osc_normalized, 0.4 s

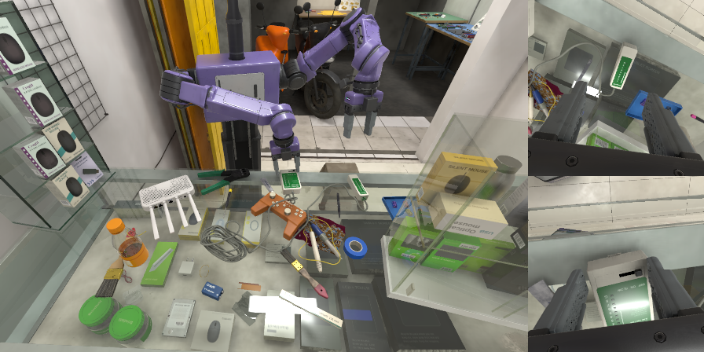R 473 118 1036, 2 14 -99, 10 98 14, 64. L 530 321 1203, 18 1 -98, -4 100 0, 60. Base. Camera 1117 -86 1608, -73 13 -67, 19 98 -1

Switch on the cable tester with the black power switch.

[-0.001, -0.023, -0.002, 0.000, 0.000, 0.000, -0.22, 0.000, 0.000, 0.000, 0.000, 0.000, 0.000, -0.29, 0.000, 0.000, 0.000]
